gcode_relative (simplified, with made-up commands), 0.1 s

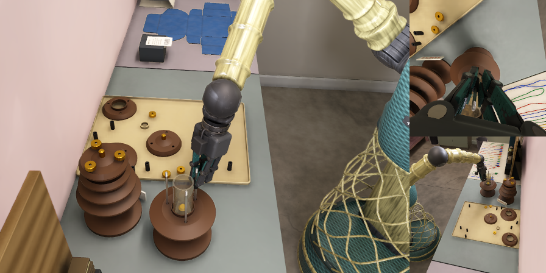R 847 -130 1014, 21 4 -98, -22 98 0, 13. Base. Camera 1189 420 1765, -39 -62 -69, -87 49 5

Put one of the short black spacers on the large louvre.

G91 G1 X-0.1 Y0.2 Z-15.2 A0.0 B0.0 C0.0 S8.8
